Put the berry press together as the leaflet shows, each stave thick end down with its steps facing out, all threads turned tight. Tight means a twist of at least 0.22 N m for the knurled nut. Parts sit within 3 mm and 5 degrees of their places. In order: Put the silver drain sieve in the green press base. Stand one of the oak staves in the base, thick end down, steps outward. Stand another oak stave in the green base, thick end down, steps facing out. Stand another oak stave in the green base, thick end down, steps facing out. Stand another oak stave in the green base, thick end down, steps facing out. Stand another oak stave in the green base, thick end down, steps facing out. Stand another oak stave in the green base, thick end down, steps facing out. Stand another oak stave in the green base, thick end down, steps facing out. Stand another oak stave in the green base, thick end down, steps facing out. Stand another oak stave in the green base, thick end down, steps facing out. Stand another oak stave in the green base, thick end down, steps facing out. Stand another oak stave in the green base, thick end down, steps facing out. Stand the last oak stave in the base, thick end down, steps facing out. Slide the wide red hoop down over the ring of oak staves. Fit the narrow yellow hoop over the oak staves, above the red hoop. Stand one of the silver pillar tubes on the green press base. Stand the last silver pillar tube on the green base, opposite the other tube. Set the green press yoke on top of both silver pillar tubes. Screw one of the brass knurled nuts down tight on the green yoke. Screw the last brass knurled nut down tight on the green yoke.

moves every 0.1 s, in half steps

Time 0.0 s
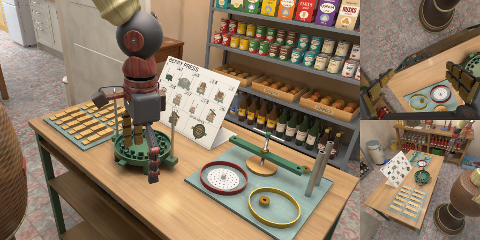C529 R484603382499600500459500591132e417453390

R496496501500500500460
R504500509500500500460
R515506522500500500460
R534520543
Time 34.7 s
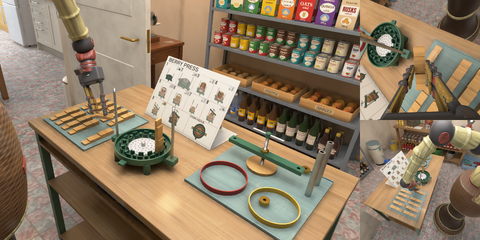C529 R427642515529584454406534504028e389494493

R549480504444458490500
R551484504444456490500
R551488504443456492500
R552492506443456492500
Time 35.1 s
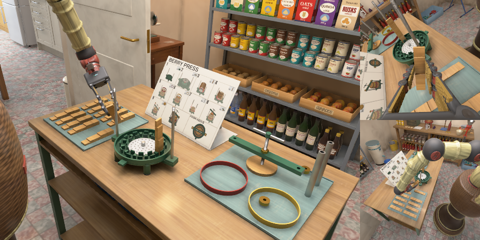C529 R438639517550558436414531461028e387512501

R553500505445454491500
R554508507445454491500
R552518507447458491500
R545530506454464492500
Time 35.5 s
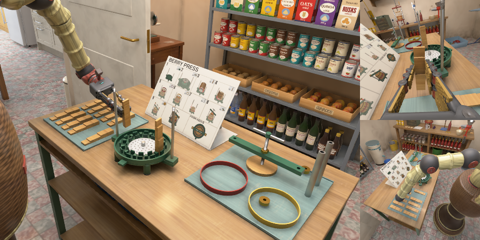C529 R450641519573529438433511427028e386532505

R532534505465472494500
R515528500481482497500
R504516499
R500506496
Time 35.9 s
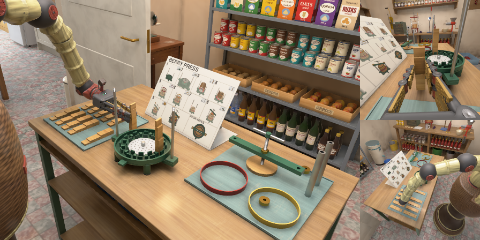C529 R455648520581517444443500418028e385545505

hold
hold
R499496498
R499498498
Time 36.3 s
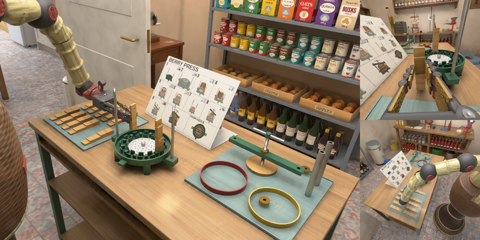C529 R455648520581518444444500417028e385545505

R499504498
R499510496
R499510496
R499506496500500500513
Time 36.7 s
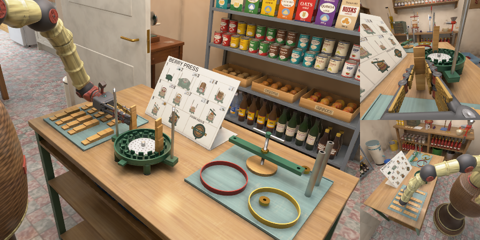C529 R455651520581517444443500418028e385548505

R499500498
hold
hold
R499498496
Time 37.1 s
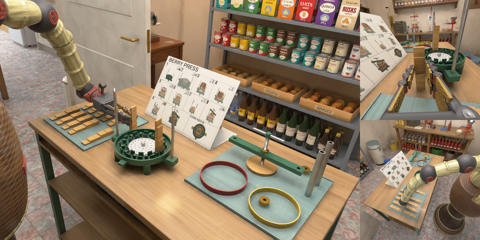C529 R455651520581517444443500418032e385548505

hold
hold
hold
R494494500
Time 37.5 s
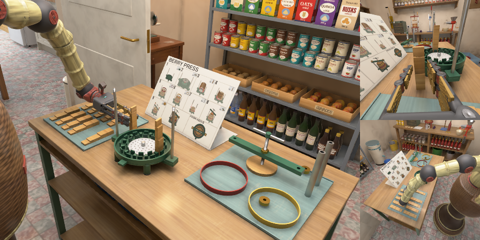C529 R455651520581517444443500418041e385548505

R486492508
R474488515504502500500
R464482518512508502500
R464472518523520504500
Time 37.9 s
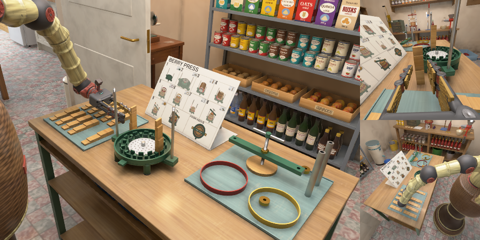C529 R448649524579521442440504420041e382547506

R471462514537534507500
R481454507549542509500
R492452501554546511500
R498452494554546511483
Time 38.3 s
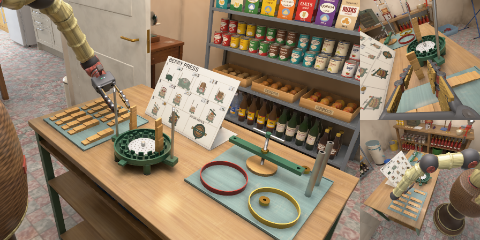C529 R445640526557549434418524447041e386529505

R503454492554548511500
R509456490554548511500
R515460488556548512500
R518462485556548512500
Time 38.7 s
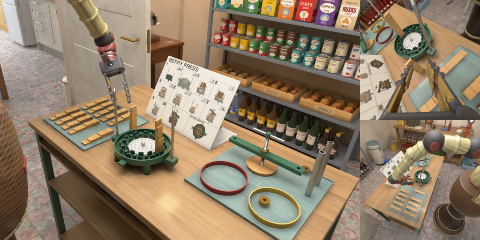C529 R447632524530578445405530490034e397504496

R521464481554546511500
R525468482554546511500
R529474480554546511500
R534482476554546511500
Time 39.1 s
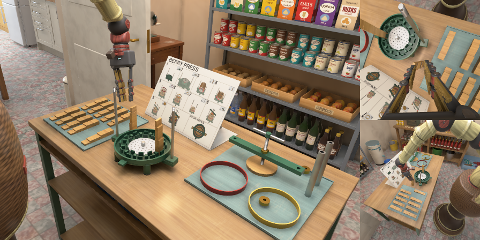C529 R453627521509596474407518533024e407484480

R536494477552544512500
R532504479542536509500
R522510485526522505500
R510510492514512503500
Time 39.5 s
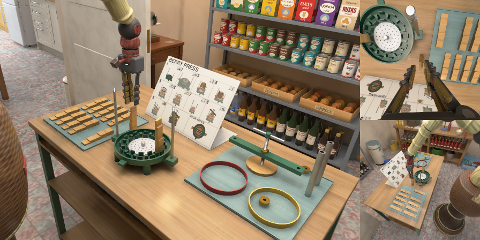C529 R459629517500600499417501556024e416477467

R503504497
hold
hold
hold
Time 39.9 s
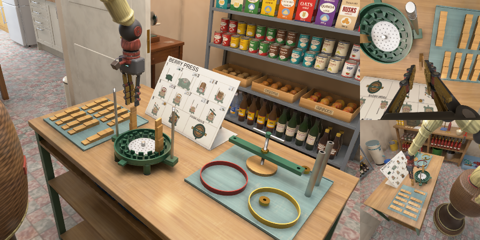C529 R459629517500600500418500557024e417477466

hold
hold
R500498496
hold
R499496496
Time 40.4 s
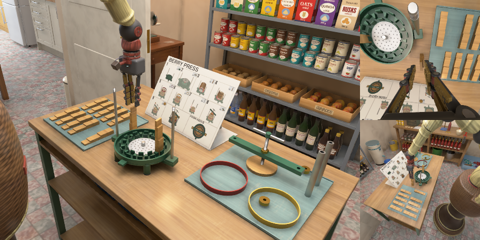C529 R459629517500600500418500557024e417477466

hold
hold
R497506499
R496516501
R496524501
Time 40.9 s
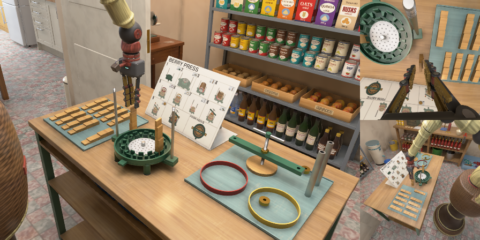C529 R459632517500600500418500557024e417478467

R498528501
R499524498
R499516496500500500476
R499504496
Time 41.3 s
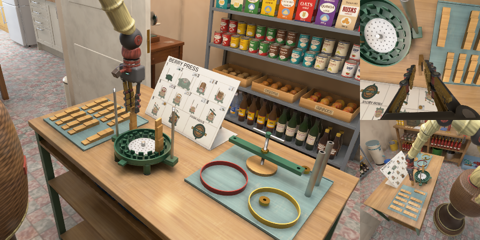C529 R459638518500600499418500557024e419482469

hold
hold
hold
hold
